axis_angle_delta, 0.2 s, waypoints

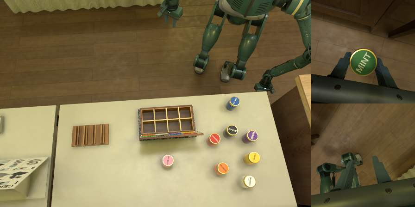R 308 -378 914, 0 0 -100, -22 -98 0, 40. L 288 344 372, 31 16 -94, 42 -91 -1, 51. Base. Camera 1153 -170 1929, -34 -12 -93, -33 95 0

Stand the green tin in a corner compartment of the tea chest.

right position: 0.0 0.0 0.0
left position: 1.2 -1.3 5.1; gripper: 4.3
base: 0.0 0.0 0.0
